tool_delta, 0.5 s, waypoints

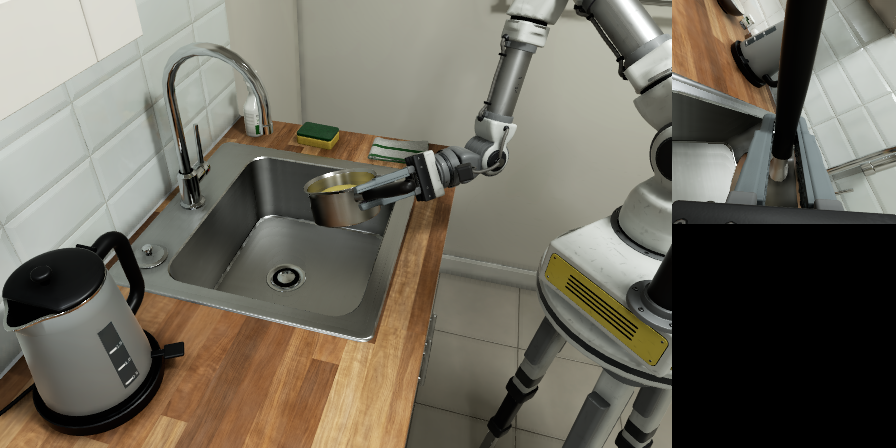R 48 522 710, -92 10 -39, -30 -81 50, 19. Camera 682, 0 63 77, 100 0 0

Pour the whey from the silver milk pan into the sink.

R489542501506500543481
